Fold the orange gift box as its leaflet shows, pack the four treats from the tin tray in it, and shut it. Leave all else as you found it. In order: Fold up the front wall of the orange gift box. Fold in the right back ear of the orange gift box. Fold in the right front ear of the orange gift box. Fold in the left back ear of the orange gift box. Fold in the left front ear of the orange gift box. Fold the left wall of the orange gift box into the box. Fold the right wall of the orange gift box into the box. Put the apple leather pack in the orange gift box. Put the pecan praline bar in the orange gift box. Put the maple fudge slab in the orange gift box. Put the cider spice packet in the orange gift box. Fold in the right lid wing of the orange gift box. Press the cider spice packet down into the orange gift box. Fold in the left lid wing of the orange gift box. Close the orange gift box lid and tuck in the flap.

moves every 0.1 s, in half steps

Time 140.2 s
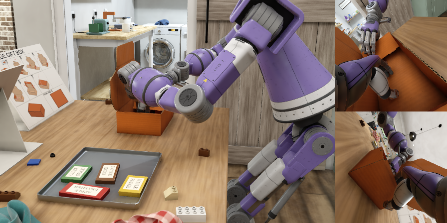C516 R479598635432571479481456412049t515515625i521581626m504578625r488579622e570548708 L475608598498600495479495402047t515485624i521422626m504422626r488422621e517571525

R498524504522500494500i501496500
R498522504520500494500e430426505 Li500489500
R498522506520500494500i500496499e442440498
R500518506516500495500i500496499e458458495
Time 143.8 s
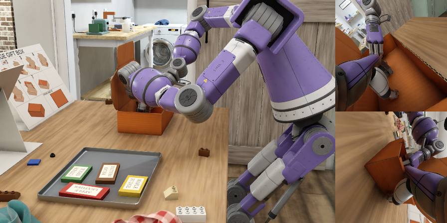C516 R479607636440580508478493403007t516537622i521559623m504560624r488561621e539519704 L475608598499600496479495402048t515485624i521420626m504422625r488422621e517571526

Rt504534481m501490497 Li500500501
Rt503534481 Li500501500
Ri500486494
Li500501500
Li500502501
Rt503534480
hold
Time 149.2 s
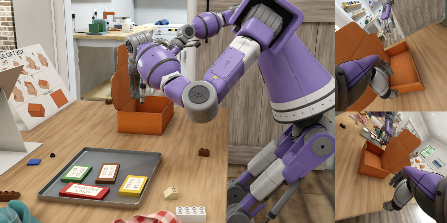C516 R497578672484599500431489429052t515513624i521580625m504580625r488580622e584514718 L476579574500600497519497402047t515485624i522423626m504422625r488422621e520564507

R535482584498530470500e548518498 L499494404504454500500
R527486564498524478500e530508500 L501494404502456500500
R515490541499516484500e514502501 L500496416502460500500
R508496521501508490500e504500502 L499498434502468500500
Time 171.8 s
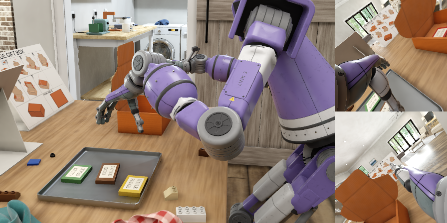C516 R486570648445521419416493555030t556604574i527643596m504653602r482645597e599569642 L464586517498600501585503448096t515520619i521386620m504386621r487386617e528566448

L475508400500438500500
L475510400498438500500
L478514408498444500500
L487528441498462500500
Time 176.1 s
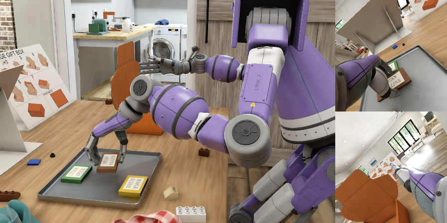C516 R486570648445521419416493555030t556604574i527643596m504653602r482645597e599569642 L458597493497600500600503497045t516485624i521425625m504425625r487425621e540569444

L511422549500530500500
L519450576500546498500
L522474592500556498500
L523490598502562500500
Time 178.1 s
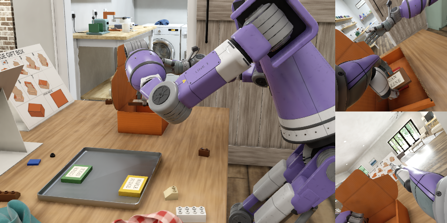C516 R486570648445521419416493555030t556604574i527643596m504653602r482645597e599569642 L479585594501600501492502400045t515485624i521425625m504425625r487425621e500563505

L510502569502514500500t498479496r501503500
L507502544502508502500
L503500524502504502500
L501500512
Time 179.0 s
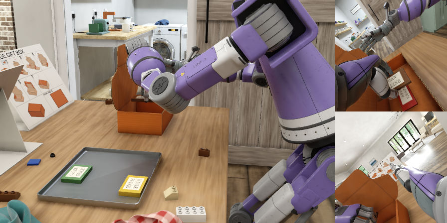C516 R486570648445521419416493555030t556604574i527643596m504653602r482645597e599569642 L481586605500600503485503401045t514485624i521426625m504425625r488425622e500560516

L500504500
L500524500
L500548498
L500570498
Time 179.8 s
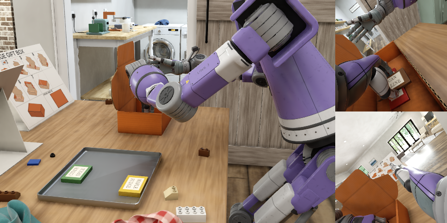C516 R486570648445521419416493555030t556604574i527643596m504653602r482645597e599569642 L481605605501600502485503401045t514485624i521426625m504425625r488425622e505567515

L500506500t502478496r500504499
L500500500
hold
Lt501484498i500509499m500505499r500502500
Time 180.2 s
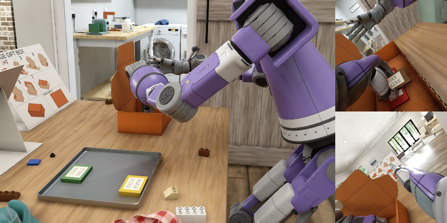C516 R486570648445521419416493555030t556604574i527643596m504653602r482645597e599569642 L481605605501600502485503401045t515485624i521426625m504425625r487425622e505567515

L500502500t500494500i500503500m500502500r500501500
L500504500t500501500i500499500m500499500r500499500
L500502500t500501500i500499500m500499500r500499500
L500498498t500502500i500498500m500498500r500498500
L500480498t500502500i500498500m500498500r500497500
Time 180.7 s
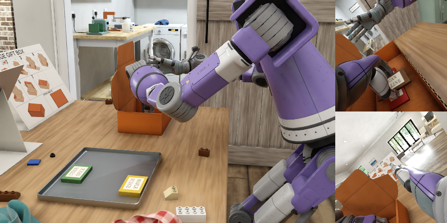C516 R486570648445521419416493555030t556604574i527643596m504653602r482645597e599569642 L481605605501600502485502401049t515488625i521424626m504423626r487424622e505567515

L500458500t500505500i500493500m500493500r500493500
L500428502t500509500i500488500m500489500r500488500
L500410496t500513500i500485500m500485500r500484500
L495412472t500516500i500484500m500483500r500484499
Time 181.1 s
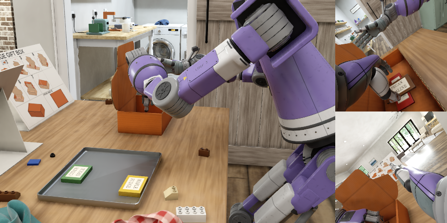C516 R486570648445521419416493555030t556604574i527643596m504653602r482645597e599569642 L481591605500600503485503401070t515496625i521411626m504412626r487411622e501563515

L492436443t500516498i500484498m500483499r500483499
L487464417t500511498i500488498m500487499r500487499
L487492403
L487504397
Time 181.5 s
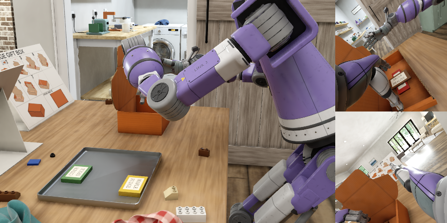C516 R486570648445521419416493555030t556604574i527643596m504653602r482645597e599569642 L478583589500600503485503401096t515513623i521394624m504394625r487393621e499563502

L486504395
L486504393
L486504393498502498500
L488504393
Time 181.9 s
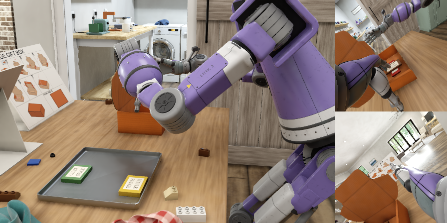C516 R486570648445521419416493555030t556604574i527643596m504653602r482645597e599569642 L475583566500600503484503401096t515513623i521394624m504393625r487393621e501564483

L492506396
L496506396
L500506393
L504506393
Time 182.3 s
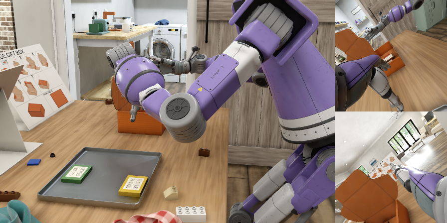C516 R486570648445521419416493555030t556604574i527643596m504653602r482645597e599569642 L474584544500600503484503401096t515513623i521394624m504393625r487393621e508563465

L507506397
L506504395
L504504395
L505506397
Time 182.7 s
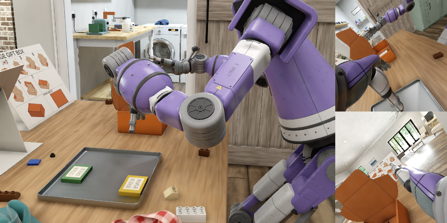C516 R486570648445521419416493555030t556604574i527643596m504653602r482645597e599569642 L475585521500600503484503401096t515513623i521394624m504393625r487393621e518558448

L504506395498502500500
L504504395
L506504395
L506506395
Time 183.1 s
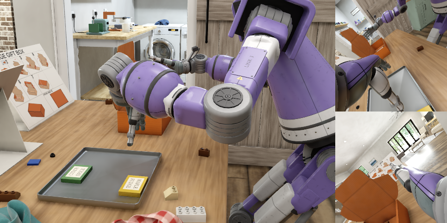C516 R486570648445521419416493555030t556604574i527643596m504653602r482645597e599569642 L476586499500600502483502401096t515513623i521394624m504393625r487393621e528550434

L506506395
L504508395
L505512403498502498500
L503526435
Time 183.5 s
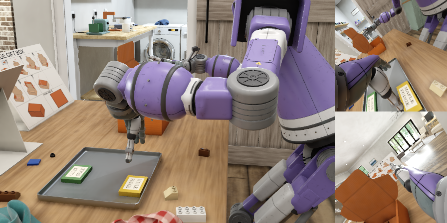C516 R486570648445521419416493555030t556604574i527643596m504653602r482645597e599569642 L477588477500600502483502402096t515513623i521394624m504393625r487393621e537540426

L503538472
L501532494
L500520498
L500508500
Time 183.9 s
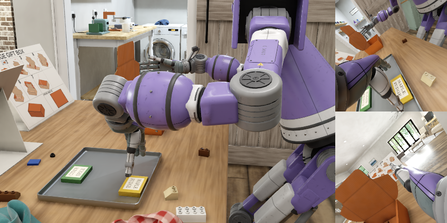C516 R486570648445521419416493555030t556604574i527643596m504653602r482645597e599569642 L478594473501600501482502402096t515513623i521394624m504393625r487393621e538542427

hold
L500500500
hold
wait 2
L500518500
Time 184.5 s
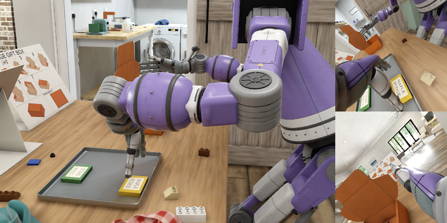C516 R486570648445521419416493555030t556604574i527643596m504653602r482645597e599569642 L478594473501600501482501402096t515513623i521394624m504393625r487393621e538542427

L500534500
L502546498
L502546498
L500542500
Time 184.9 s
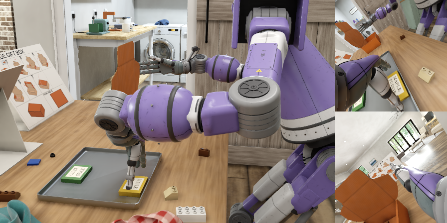C516 R486570648445521419416493555030t556604574i527643596m504653602r482645597e599569642 L478603473501600501482502402096t515513623i521394624m504393625r487393621e539546429

L500534500
L500524500
L500514500
L500506500
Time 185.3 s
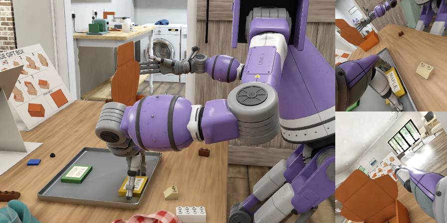C516 R486570648445521419416493555030t556604574i527643596m504653602r482645597e599569642 L478608473501600501482501402096t515513623i521394624m504393625r487393621e538549430

L500502500
hold
hold
Lt500495502i500506502m500505501r500504501
Lt500489502i500511502m500510501r500510501
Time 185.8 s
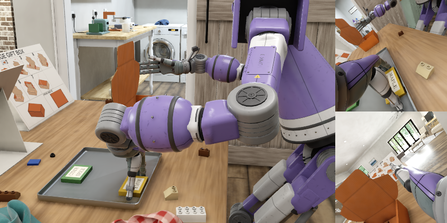C516 R486570648445521419416493555030t556604574i527643596m504653602r482645597e599569642 L478609473501600501482501402096t515512623i521395624m504394625r487393621e539549430

Lt500489501i500512501m500513500r500513500
Lt500493501i500504500m500499500r500505500
Lt501491503i500500501m500496500
Lt501482505i499504502m500498500
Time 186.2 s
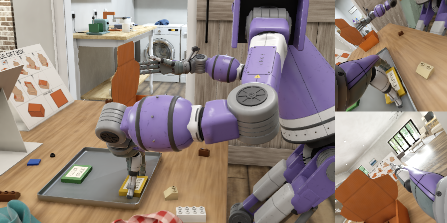C516 R486570648445521419416493555030t556604574i527643596m504653602r482645597e599569642 L478608473501600501482501402091t515505625i521400626m504398625r487401622e538549430

Lt500480504i499511503m500505501r501503500
Lt500483502i499513502
L500490500i500514502m500504500r501505501
L500472500r500505501
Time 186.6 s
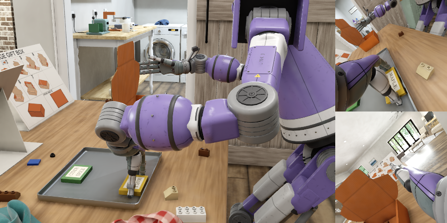C516 R486570648445521419416493555030t556604574i527643596m504653602r482645597e599569642 L478607473501600501482501402087t515503625i521402626m504401626r488402622e539549430

L500444502t499483502
L498418502t499482502i500511502r500503500
L498412518
L497424545
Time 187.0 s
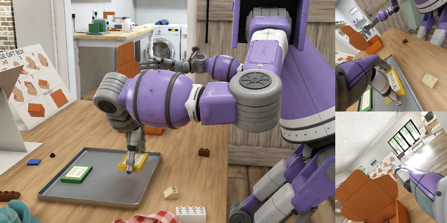C516 R486570648445521419416493555030t556604574i527643596m504653602r482645597e599569642 L478591475501600501482501402087t515503625i521402626m504401625r487402621e538542427

L496446571
L494472589t500483502r500505501
L495492597
L493496603
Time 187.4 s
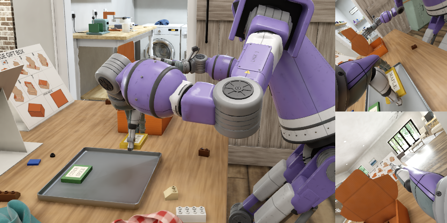C516 R486570648445521419416493555030t556604574i527643596m504653602r482645597e599569642 L477585495501600501482501402087t515503625i521402626m504401625r487402622e531547432

L493496601
L495496599
L495498601502498500500
L495498601
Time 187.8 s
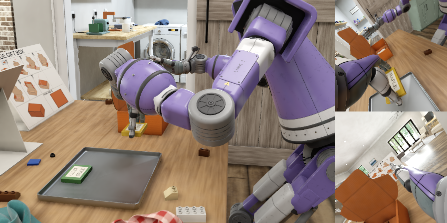C516 R486570648445521419416493555030t556604574i527643596m504653602r482645597e599569642 L475585516501600501483501401087t515503625i521402626m504401625r487402622e520556443

L495496599
L495496599
L495496599
L493496601500498502500
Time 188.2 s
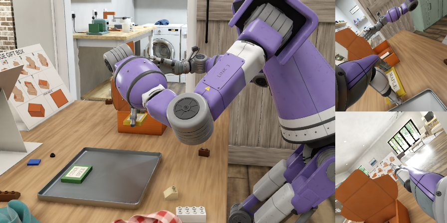C516 R486570648445521419416493555030t556604574i527643596m504653602r482645597e599569642 L474584538501600501483501401087t515503625i521402626m504401625r487402622e510561459

L495496599
L499498601
L503500600
L505500598
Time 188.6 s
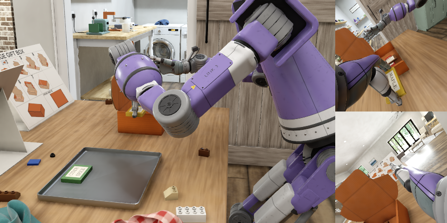C516 R486570648445521419416493555030t556604574i527643596m504653602r482645597e599569642 L474584556501600500484501401087t515503625i521402626m504401625r487402622e503563475

L509500602
L511502597
L513504597
L513504597
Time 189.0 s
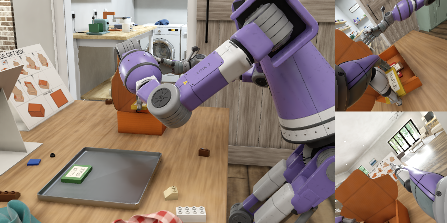C516 R486570648445521419416493555030t556604574i527643596m504653602r482645597e599569642 L477585581501600501484501401087t515503625i521402626m504401625r487402622e499563493

L515504601
L515504599
L511504585t500484502
L509502565
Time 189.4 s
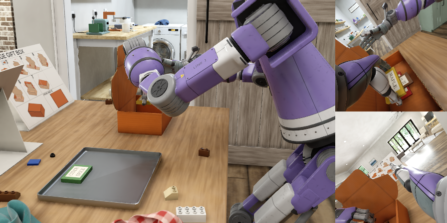C516 R486570648445521419416493555030t556604574i527643596m504653602r482645597e599569642 L480585598501600500484501401087t515503625i521402626m504401625r487402622e499561511

L505500544
L503500524
L501500512502498500500
hold
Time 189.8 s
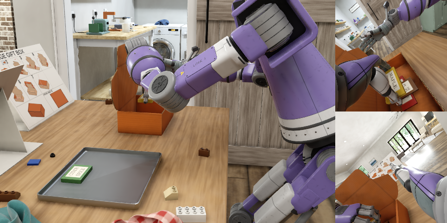C516 R486570648445521419416493555030t556604574i527643596m504653602r482645597e599569642 L481586605501600501485501401087t515503625i521402626m504401625r487402622e499560516

L500500500
hold
hold
L500522500
L500544500
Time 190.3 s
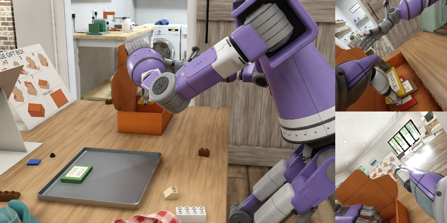C516 R486570648445521419416493555030t556604574i527643596m504653602r482645597e599569642 L481589605501600501485501401087t515503625i521402626m504401625r487402622e500561516

L500564498
L502570500
L502558500
L500532500t499485502
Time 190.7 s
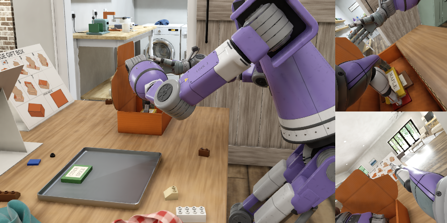C516 R486570648445521419416493555030t556604574i527643596m504653602r482645597e599569642 L481601605501600501485501401087t515503625i521402626m504401625r487402622e503565515

L500514500
L500504500
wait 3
L500502500t500489502i500509502m500501501r500503500
Lt500496501i500503501m500501500r500501500
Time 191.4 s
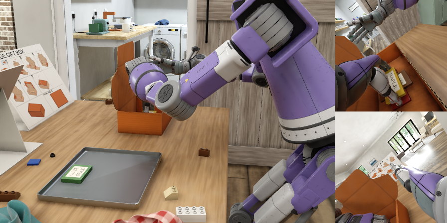C516 R486570648445521419416493555030t556604574i527643596m504653602r482645597e599569642 L481603605501600501485501401087t514504625i521402626m504401626r487402622e504566515

Lt500501500i500499500m500499500r500499500
L500496500i500499500m500498500r500498500
L500480500t500501500i500499500m500497500r500498500
L500458500t500501500i500499500m500497500r500497500
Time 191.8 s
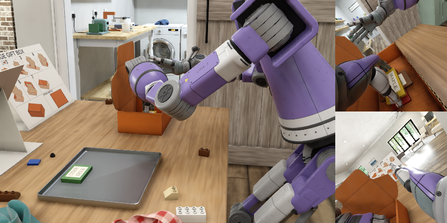C516 R486570648445521419416493555030t556604574i527643596m504653602r482645597e599569642 L481601605501600501485501401091t514506625i521400626m504400626r487401622e504565515

L498428498t500504499i500496499m500494500r500494500
L497410490t501504498i500495498m500495499r500493500
L495426458t501504498i500496498m500496499
L490452427t500503499i500497499
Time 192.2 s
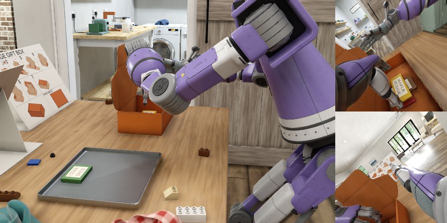C516 R486570648445521419416493555030t556604574i527643596m504653602r482645597e599569642 L480586604501600502485502401096t515509624i521398625m504394625r487394622e499561513

L487480403t500503500i500495499
L487498399
L487506397
L486504395
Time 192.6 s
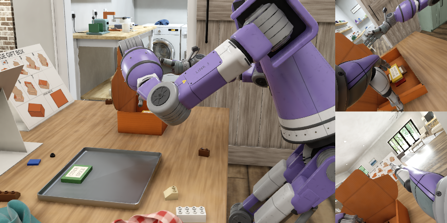C516 R486570648445521419416493555030t556604574i527643596m504653602r482645597e599569642 L477583581500600502485502401096t515513623i521394624m504393625r487393622e499564496

L484504393
L483504397
L476506396
L471506401
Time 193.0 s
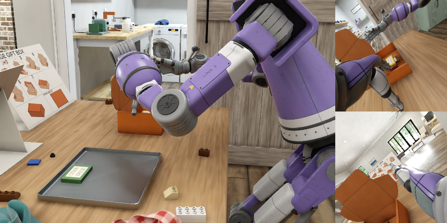C516 R486570648445521419416493555030t556604574i527643596m504653602r482645597e599569642 L473583558500600502485502401096t515512623i521394624m504393625r487393622e503564477

L461506404
L455506404
L451506407
L449506405
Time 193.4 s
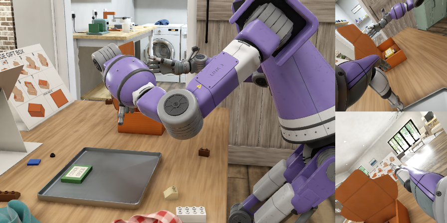C516 R486570648445521419416493555030t556604574i527643596m504653602r482645597e599569642 L465584540501600502485502401096t515512623i521394624m504393625r487393622e505560465

L449506407
L452506409
L449506407
L452506409498502500500
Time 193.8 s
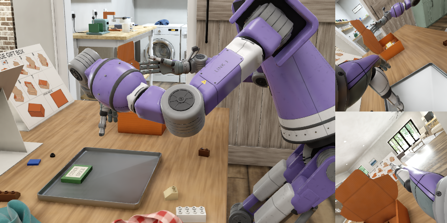C516 R486570648445521419416493555030t556604574i527643596m504653602r482645597e599569642 L453586518501600502485502401096t515513623i521394624m504393625r487393622e506556458

L452504409
L452506409
L450508409
L454512417
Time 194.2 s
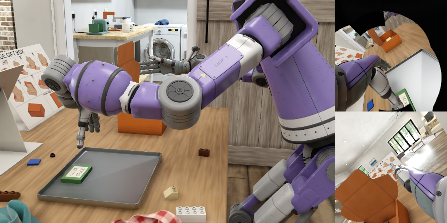C516 R486570648445521419416493555030t556604574i527643596m504653602r482645597e599569642 L442587498501600502484502401096t515513623i521394624m504393625r487393622e503550456

L470526445
L487536477
L497532494
L500520498
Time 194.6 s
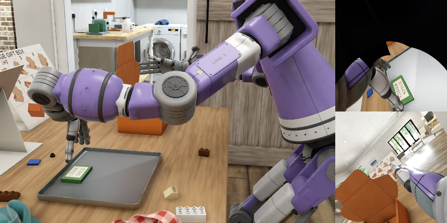C516 R486570648445521419416493555030t556604574i527643596m504653602r482645597e599569642 L438593490501600501484502401096t515513623i521394624m504393625r487393622e502549458

L498510500
hold
hold
hold
hold
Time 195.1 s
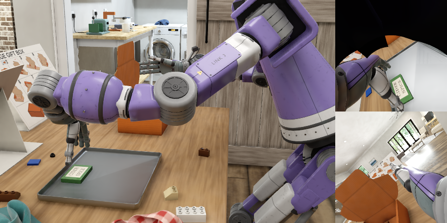C516 R486570648445521419416493555030t556604574i527643596m504653602r482645597e599569642 L438594490501600501484501401096t515513623i521394624m504393625r487393622e502550458

L502516498502500502500
L502534498
L502546498
L500548500
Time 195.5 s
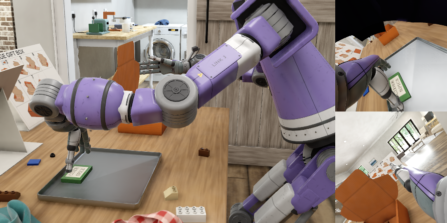C516 R486570648445521419416493555030t556604574i527643596m504653602r482645597e599569642 L438600490500600502484502401096t515513623i521394624m504393625r487393622e502552459

L500542500
L500532500
L500522500
L500516500
